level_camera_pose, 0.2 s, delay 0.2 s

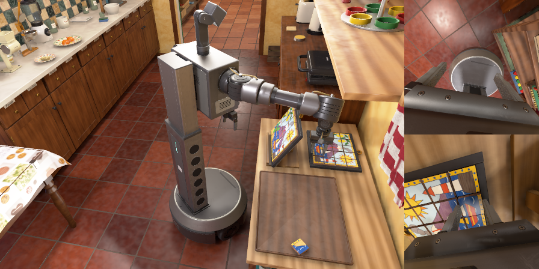R 550 1067 1132, -1 100 0, -97 -1 22, 49. L 107 1182 1566, 0 100 0, 55 0 -84, 110. Base. Camera 1826, -5 63 78, 100 7 0
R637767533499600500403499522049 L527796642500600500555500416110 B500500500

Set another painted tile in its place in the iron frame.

R637767533499600500403499522060
